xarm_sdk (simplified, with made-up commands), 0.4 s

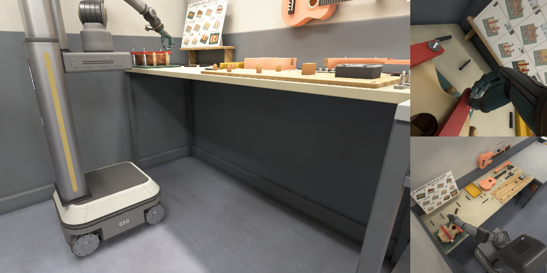R 546 210 914, 0 -9 -100, 100 1 0, 14, tips 13 25 104, 20 50 105, 5 52 105. Base. Camera -286 -1228 877, 58 74 -32, 78 -62 -1
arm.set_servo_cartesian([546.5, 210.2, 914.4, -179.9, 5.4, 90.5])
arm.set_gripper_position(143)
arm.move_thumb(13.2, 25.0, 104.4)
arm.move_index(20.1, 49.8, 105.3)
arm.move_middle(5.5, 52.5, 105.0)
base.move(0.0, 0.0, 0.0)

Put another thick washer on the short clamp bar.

arm.set_servo_cartesian([546.4, 210.2, 909.1, -180.2, 12.3, 90.4])
arm.set_gripper_position(5)
arm.move_thumb(12.8, 34.9, 101.5)
arm.move_index(19.3, 45.1, 103.5)
arm.move_middle(5.2, 47.5, 103.0)
base.move(-0.2, -0.1, 0.0)
